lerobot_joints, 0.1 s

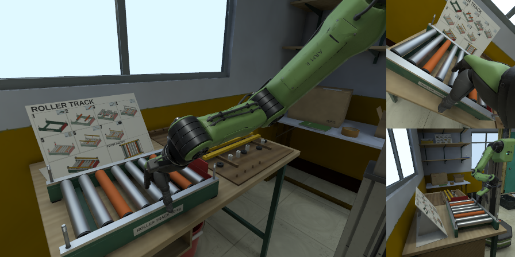R joints -2 37 94 -95 95, 379 -487 101, 0 -1 -100, -8 -100 1, 68, tips 15 -10 124, 17 102 125, 6 43 78, -10 40 66. Torso joints 843. Base. Camera 622 -119 445, -66 -67 -34, -72 69 4
{"j1.pos": -2.5, "j2.pos": 37.2, "j3.pos": 94.2, "j4.pos": -94.8, "j5.pos": 95.1, "grip.pos": 71, "thumb_x.pos": 14.9, "thumb_y.pos": -10.2, "thumb_z.pos": 123.6, "index_x.pos": 16.9, "index_y.pos": 102.5, "index_z.pos": 124.9, "middle_x.pos": 5.9, "middle_y.pos": 43.4, "middle_z.pos": 78.4, "ring_x.pos": -9.9, "ring_y.pos": 39.9, "ring_z.pos": 65.7, "t1.pos": 843.3, "forward.pos": 0.0, "left.pos": 0.0, "turn_left.pos": 0.0}

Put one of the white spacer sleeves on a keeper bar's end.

{"j1.pos": -2.5, "j2.pos": 37.2, "j3.pos": 94.2, "j4.pos": -94.8, "j5.pos": 95.1, "grip.pos": 73, "thumb_x.pos": 14.9, "thumb_y.pos": -12.0, "thumb_z.pos": 123.3, "index_x.pos": 15.6, "index_y.pos": 105.4, "index_z.pos": 123.2, "middle_x.pos": 5.9, "middle_y.pos": 42.8, "middle_z.pos": 74.7, "ring_x.pos": -9.9, "ring_y.pos": 39.8, "ring_z.pos": 65.7, "t1.pos": 843.3, "forward.pos": 0.0, "left.pos": 0.0, "turn_left.pos": 0.0}
